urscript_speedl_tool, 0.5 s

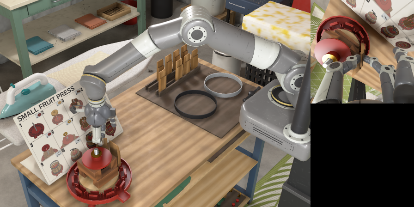R -210 1094 1211, 1 100 1, 12 -1 99, 2, tips 0 -15 175, 30 95 177, 0 11 177, -30 94 176. Base. Camera 1266, 0 61 79, 100 0 0

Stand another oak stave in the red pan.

speedl(in_tool([-0.001, -0.001, -0.002, 0.00, 0.00, 0.00]), a=5)
rq_move(238)
set_thumb([0.000, -0.029, 0.010])
set_index([0.000, 0.000, 0.000])
set_middle([0.000, 0.046, 0.017])
set_ring([0.000, 0.000, 0.000])
set_base([0.000, 0.000, 0.000])
